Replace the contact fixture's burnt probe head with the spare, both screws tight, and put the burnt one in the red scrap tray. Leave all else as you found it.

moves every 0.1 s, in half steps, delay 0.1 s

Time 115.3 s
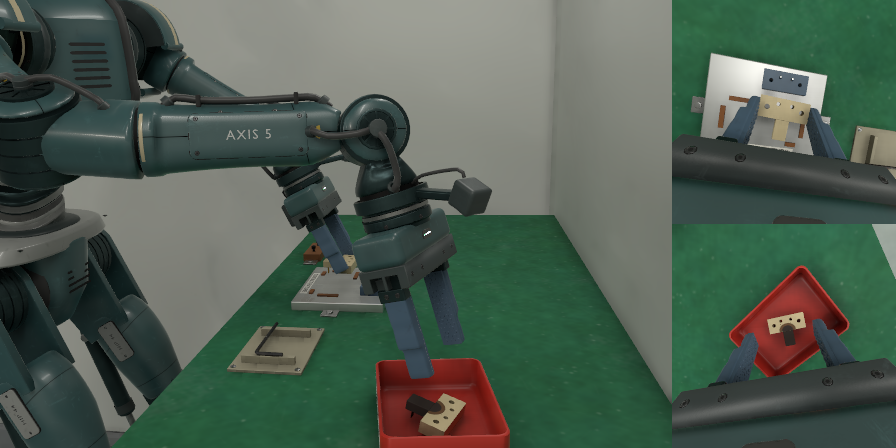C513 R518564393525596486450500413068e429508397 L499568487543590491480500402057e467525566

L510502500500498500500
L518502496
L524504496498496499500
L529504495498494499500
L531506496
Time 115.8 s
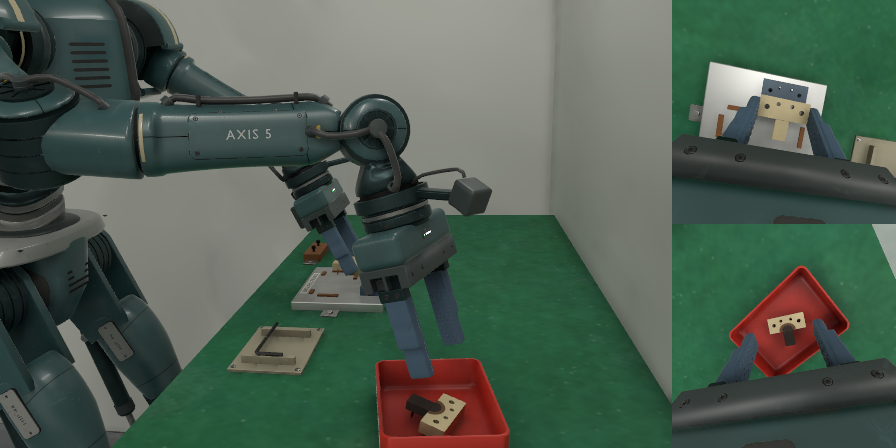C513 R518564393525596486450500413068e429508398 L503569487543590492482500402057e467525565

L524506496500498500500
L515508497500498500500
L507506498
L502504501
L499504502
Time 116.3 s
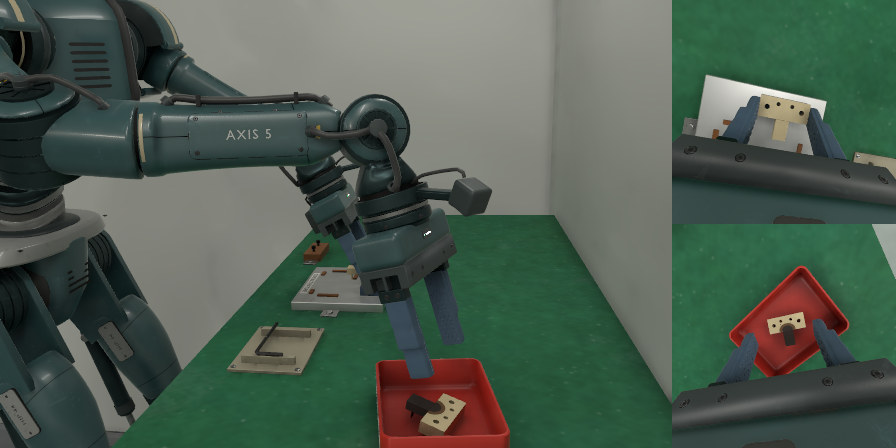C513 R518564393525596486450500413068e429508398 L508571486544590492484499401057e467524563

L500504500
L500506500
L500508500
L500508500
L500508500
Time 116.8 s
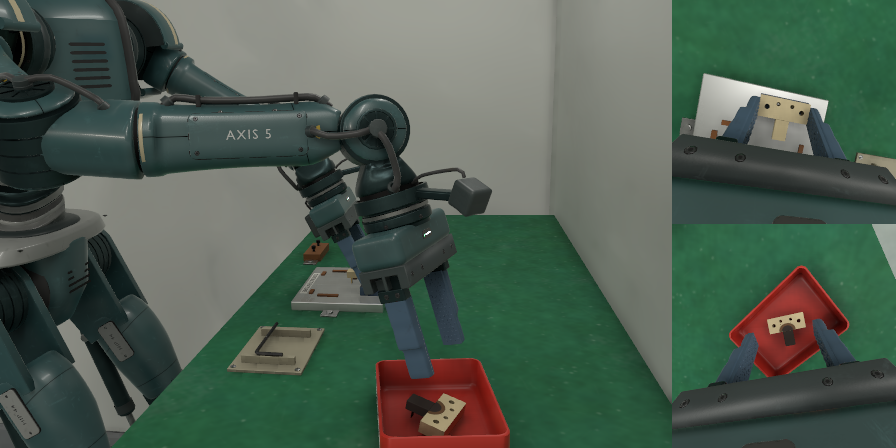C513 R518564393525596486450500413068e429508398 L508573486544590492484499401057e467525563

L500506500
L500504500
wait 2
L500502500
L500498500
L500492500
L500484500
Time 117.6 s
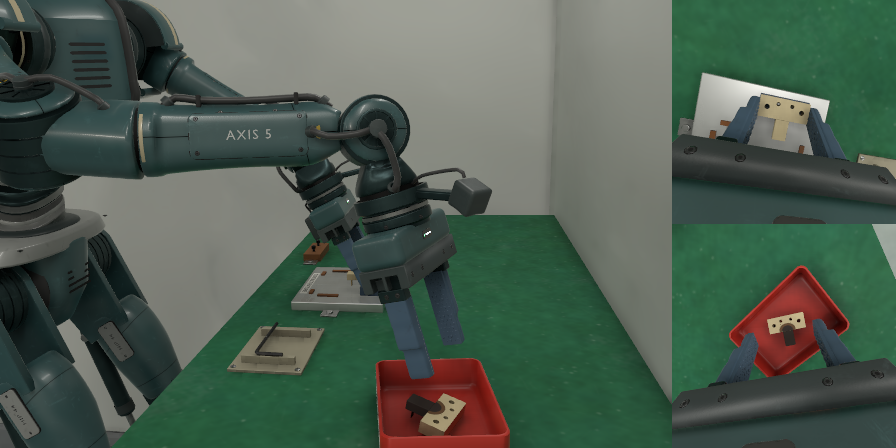C513 R518564393525596486450500413068e429508398 L508573486544590493484499401057e467525562

L499482502
L496484502
L489488501
L482494504
L476498504
